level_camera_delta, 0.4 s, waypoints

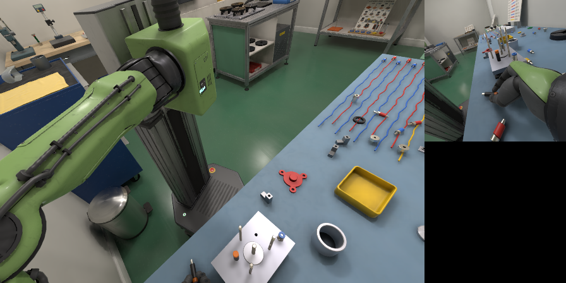R -104 482 50, -19 66 73, 97 -1 26, 0, tips 15 36 124, 16 58 125, 7 44 65, -10 43 58. Base. Camera 1351, -9 72 69, 99 13 0

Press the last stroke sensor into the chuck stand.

R499499500501500500501t500503499i500498500m500500500r500500500 B500500500
